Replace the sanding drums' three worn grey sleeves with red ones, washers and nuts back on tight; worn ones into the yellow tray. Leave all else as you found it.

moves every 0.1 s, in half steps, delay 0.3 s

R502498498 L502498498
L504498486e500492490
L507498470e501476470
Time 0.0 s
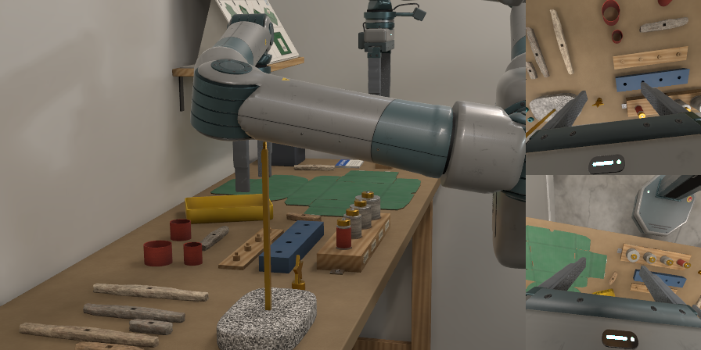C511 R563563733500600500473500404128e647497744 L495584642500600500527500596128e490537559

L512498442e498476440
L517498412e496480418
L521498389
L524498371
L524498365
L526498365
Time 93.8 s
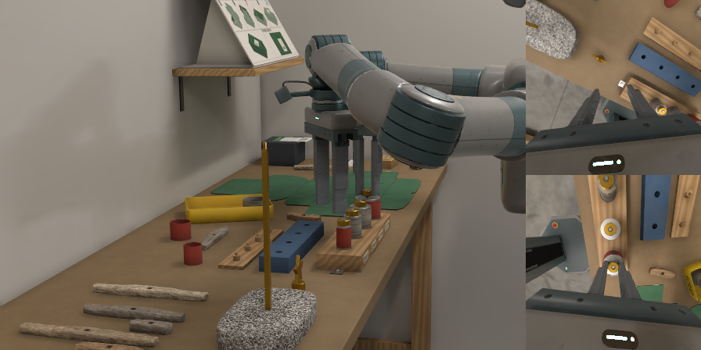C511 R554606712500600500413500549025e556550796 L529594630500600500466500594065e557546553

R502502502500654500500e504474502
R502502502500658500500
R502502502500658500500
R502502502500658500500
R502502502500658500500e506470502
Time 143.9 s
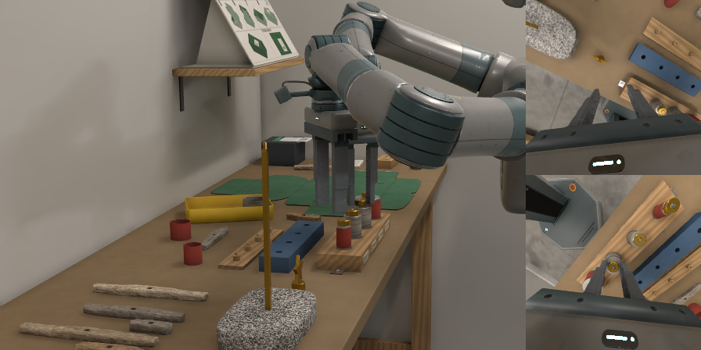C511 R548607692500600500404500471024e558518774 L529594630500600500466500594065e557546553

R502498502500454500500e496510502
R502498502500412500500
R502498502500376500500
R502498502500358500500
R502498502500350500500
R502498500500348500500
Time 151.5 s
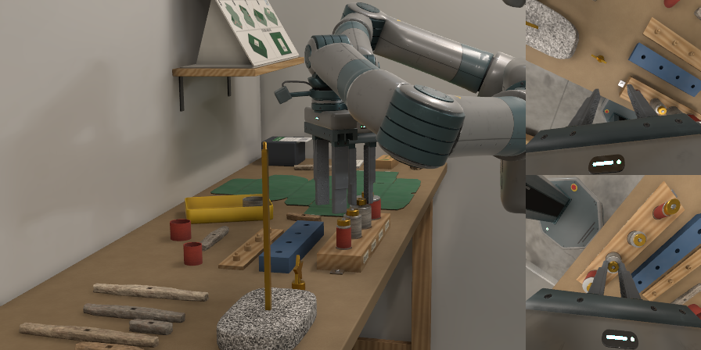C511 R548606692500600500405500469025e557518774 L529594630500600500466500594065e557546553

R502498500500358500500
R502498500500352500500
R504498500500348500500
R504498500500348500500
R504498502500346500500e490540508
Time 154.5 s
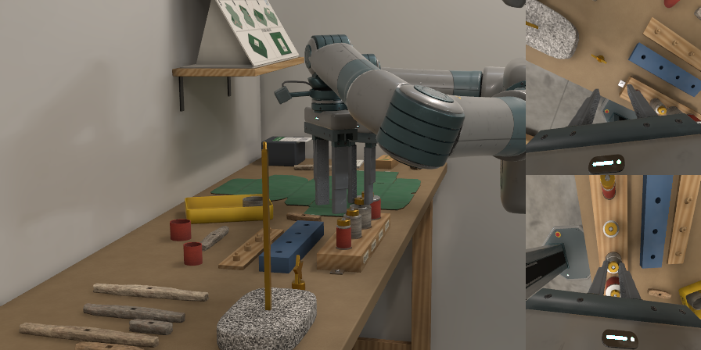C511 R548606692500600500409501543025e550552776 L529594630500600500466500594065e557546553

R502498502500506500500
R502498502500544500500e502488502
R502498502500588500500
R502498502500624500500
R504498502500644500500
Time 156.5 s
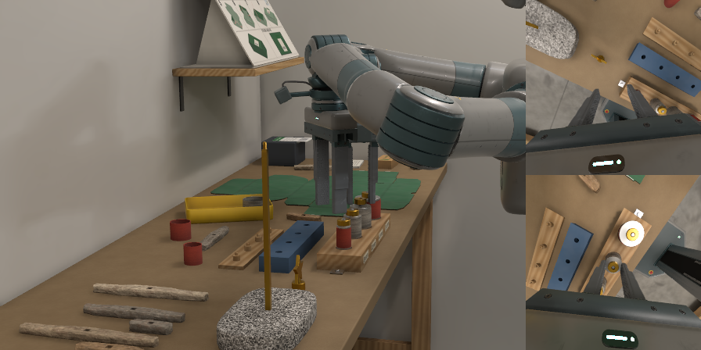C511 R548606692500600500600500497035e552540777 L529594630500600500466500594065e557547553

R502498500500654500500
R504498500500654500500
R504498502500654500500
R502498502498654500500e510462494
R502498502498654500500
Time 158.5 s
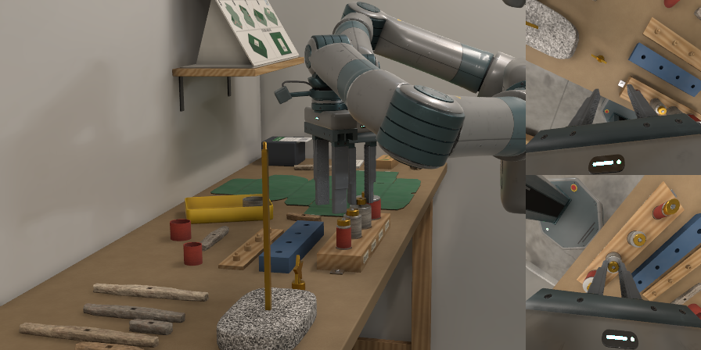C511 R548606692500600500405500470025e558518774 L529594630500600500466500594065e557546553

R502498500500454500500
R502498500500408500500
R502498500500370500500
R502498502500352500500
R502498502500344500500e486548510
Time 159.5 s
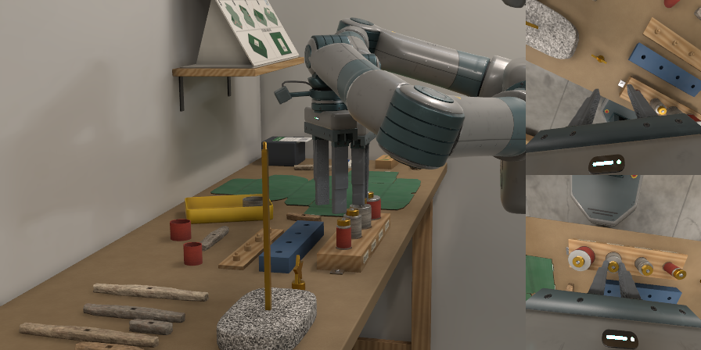C511 R548606692500600500480500402025e555527776 L529594630500600500466500594065e557546553

R504498502500340500500
R504498502500340500500
R502498502500340500500
R502498502502340500500e492536498
R502498502502342500500
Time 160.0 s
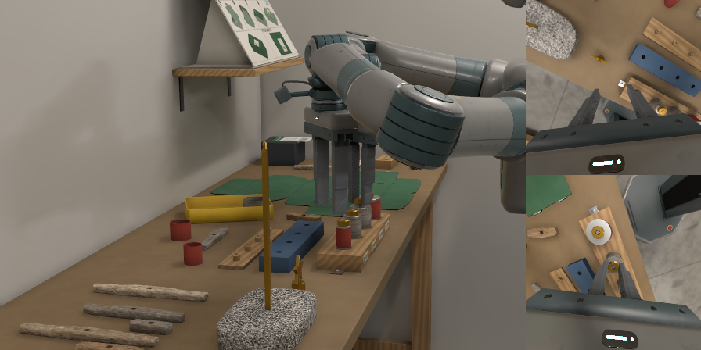C511 R548606692500600500581500442025e553536777 L529594630500600500466500594065e557546553

R502498502502340500500
R502498502500340500500e494530494
R502498502500340500500
R502498502500340500500
R504498502500340500500
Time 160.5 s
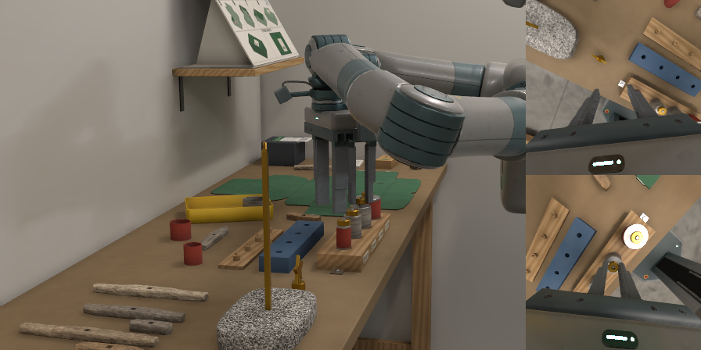C511 R548606692500600500595500531025e552541777 L529594630500600500466500594065e557546553

R504498500500340500500
R502498500500340500500e496522494
R502498500500340500500
R502498502500342500500
R502498502500342502500
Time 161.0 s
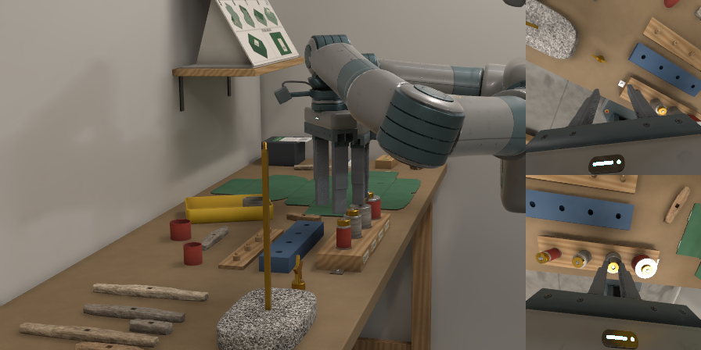C511 R548606692500600500520500598025e551547777 L529594630500600500466500594065e557546553

R502498502500348500500
R502492500500386500500
R502484502500432500500
R504478502
R504478502
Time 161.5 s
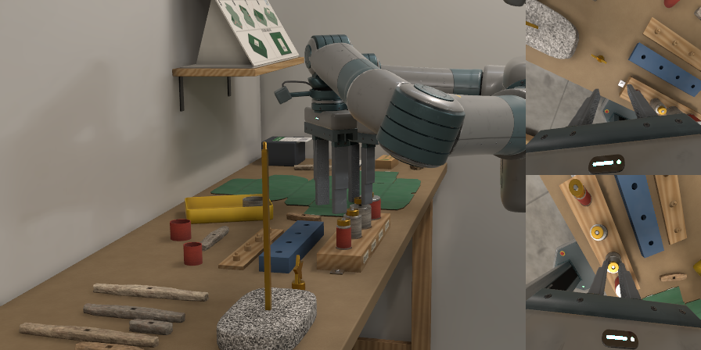C511 R548606692500600500422500563025e550551776 L529594630500600500466500594065e557546553

hold
R502490500
hold
hold
hold
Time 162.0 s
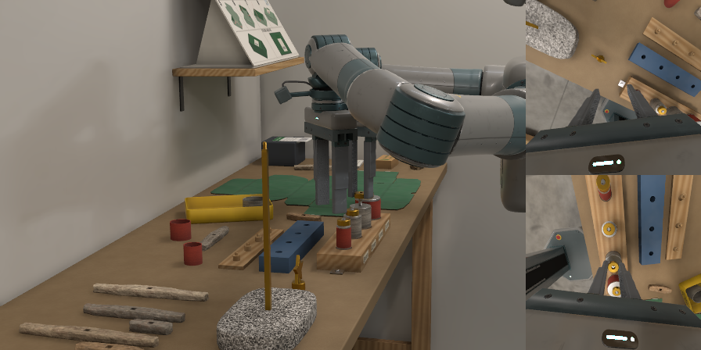C511 R548603693500600500415500552025e550550776 L529594630500600500466500594065e557546553

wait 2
R500488492
R497482478
R489484456
R486496440
R486526446
R491554462e493530464
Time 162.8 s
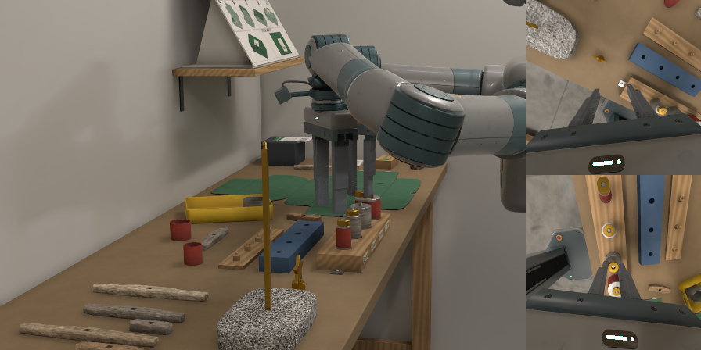C511 R548601691500600500415500552025e550548773 L529594630500600500466500594065e557546553

R497576480e496542488
R500584492e498548500
R500576498e498550500
R500560500498500500510e498542502
R502536500
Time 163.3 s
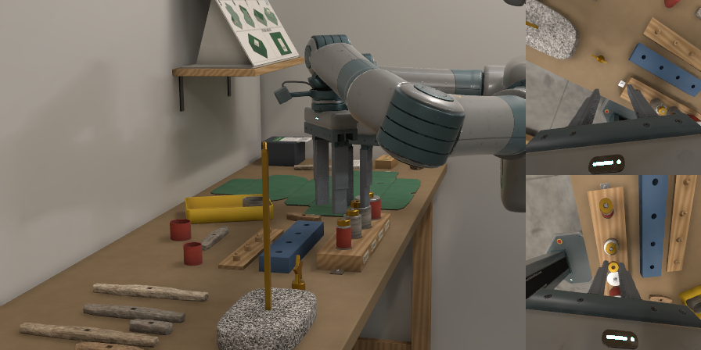C511 R545609682500600501415500552025e548553766 L529594630500600500466500594065e556547553

hold
hold
hold
R502500502
hold
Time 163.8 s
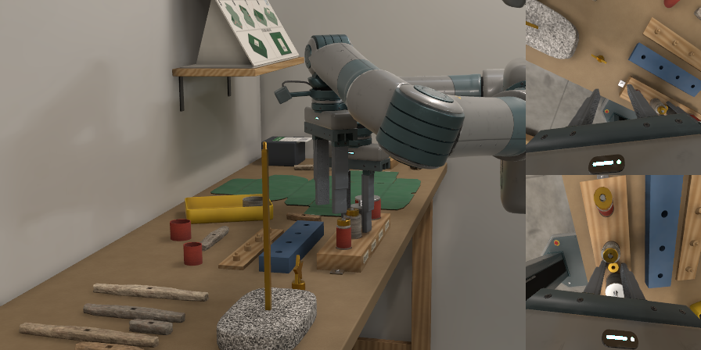C511 R545618682501600500415501552035e548558767 L529594630500600500466500594065e557546553

hold
R502480502
R502460500
R502434500
R504416502500500500505
R506414510
R509424522500500500511
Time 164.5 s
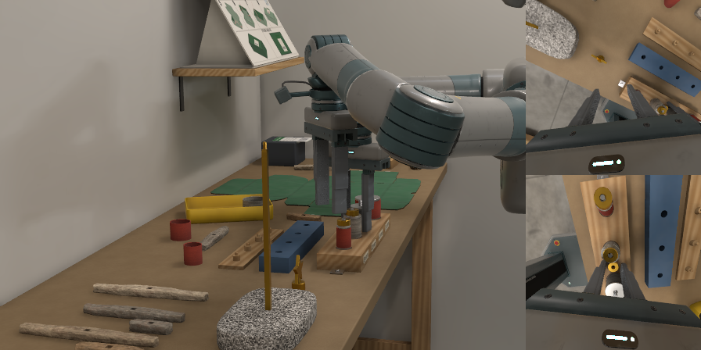C511 R545617682500600500415500552035e548557767 L529594630500600500466500594065e557546553

R515448540
R518474557500500500503
R518504557
R515526546
R511538528
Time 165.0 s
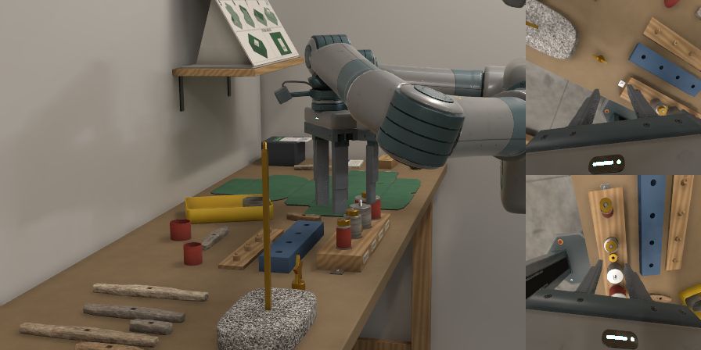C511 R546603684500600500415500552051e549549768 L529594630500600500466500594065e557546553

R508538514
R504526506
hold
hold
hold
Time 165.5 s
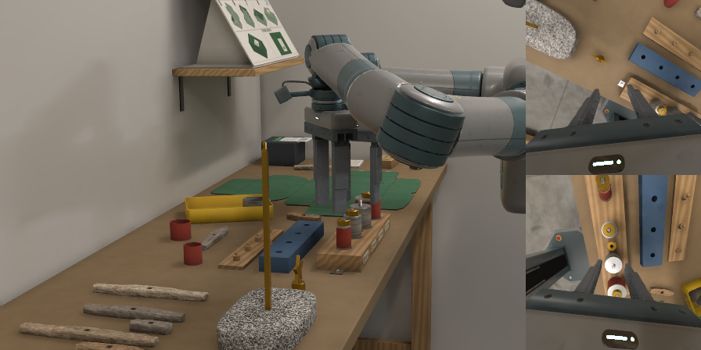C511 R548606692500600499415501552054e550552776 L529594630500600500466500594065e557546553

hold
R502498500500500500460
R502498500500500500460
R504498500500500502460
R504498502500500502490
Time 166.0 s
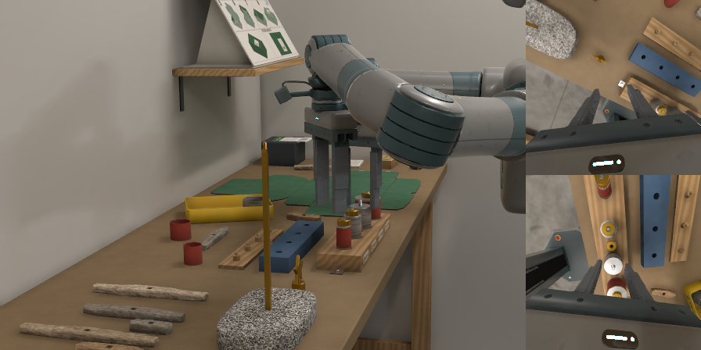C511 R548608692500600500415501552049e550553776 L529594630500600500466500594065e557546553

R504496502500500500490
R502486502500500500490
R502474502
R502466500
R502466500
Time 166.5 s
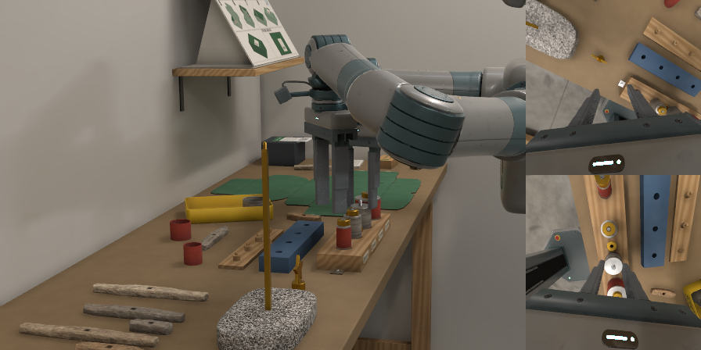C511 R548608692500600500415500552042e550553776 L529594630500600500466500594065e557546553

R502474500
hold
hold
R502496502
hold
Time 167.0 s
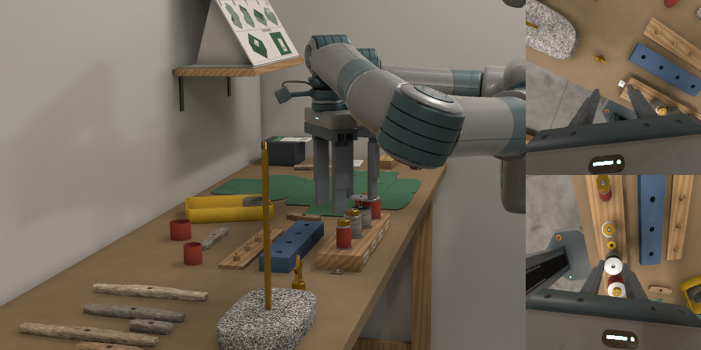C511 R548603692500600500415500552042e550550776 L529594630500600500466500594065e557546553

hold
R504478504e502482500
R506462512e508456512 L504498504
R513454536500504500500e513454532 L509498520
R522460565500508500500e520464563 L515498540
R533472599500512500500e529482593 L524498573
R538482625500514500500e541490617 L531500601500502500497
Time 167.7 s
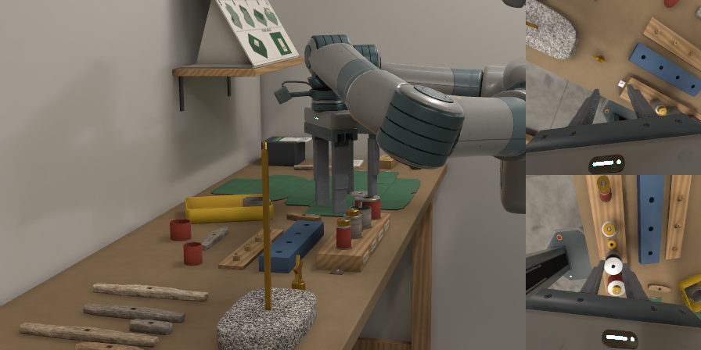C511 R548601693500600500415500552042e550547776 L529594630500600500466500594065e557546553

R544490639500516500500 L538500623
R546492643500516498500 L544500635
R548494645502516498500 L546500641e402458621
R548494645502516498500 L548502643502500500497
R548494643502516498500 L548502643
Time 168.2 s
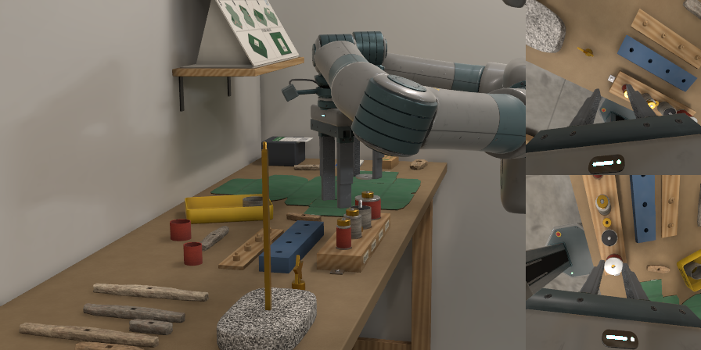C511 R553595710499600499419500558042e557543794 L533594643500600499466501594062e547542562

R546494641502516500500 L548502643
R542494629502514500500 L546502639e429464654
R537496613500514500500 L544504633
R529496587 L539518613
R522496563500508500500 L531534589500500498497
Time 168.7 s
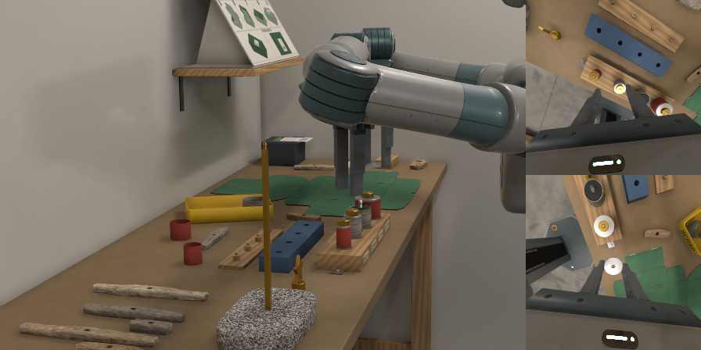C511 R562594740500600500426500567042e575545824 L542595673500600500467500594059e526533593

R513496536 L520542559
L511542530
L508530512502500500500
hold
hold
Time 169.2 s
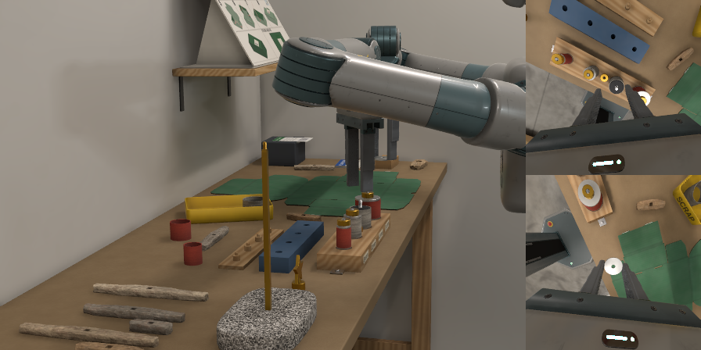C511 R567594755500600499430500571042e585546835 L548599692500600499466501594056e519533613

L502500500
hold
hold
hold
hold
